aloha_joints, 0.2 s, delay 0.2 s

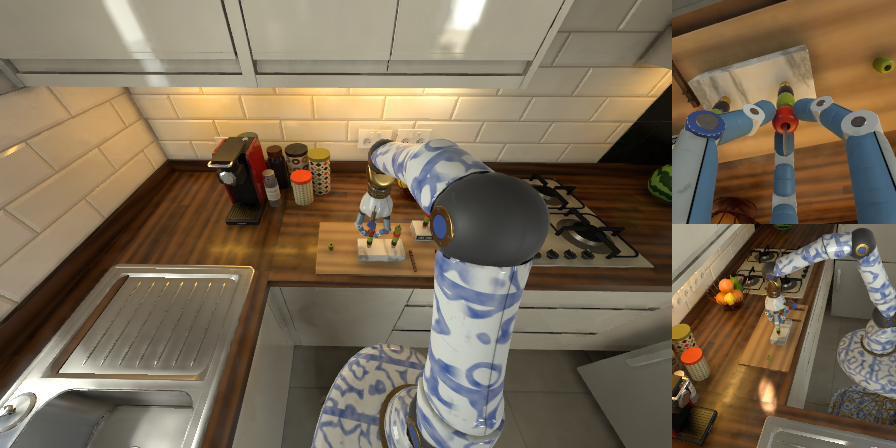R joints -20 19 -3 95 1 66 -37, 493 137 1034, 0 0 -100, 58 81 -1, 18, tips 0 -17 147, 16 8 147, -14 9 147. Torso joints 522. Base. Camera 19 165 1547, 68 12 -72, 18 -98 0
[-0.348, 0.339, -0.051, 1.662, 0.016, 1.147, -0.653, 0.13, 0.000, -0.017, 0.147, 0.016, 0.008, 0.147, -0.014, 0.009, 0.147, 0.522, 0.000, 0.000, 0.000]

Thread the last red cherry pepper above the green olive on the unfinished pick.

[-0.348, 0.344, -0.050, 1.674, 0.016, 1.127, -0.653, 0.15, 0.000, -0.018, 0.147, 0.017, 0.009, 0.147, -0.016, 0.009, 0.147, 0.522, 0.000, 0.000, 0.000]
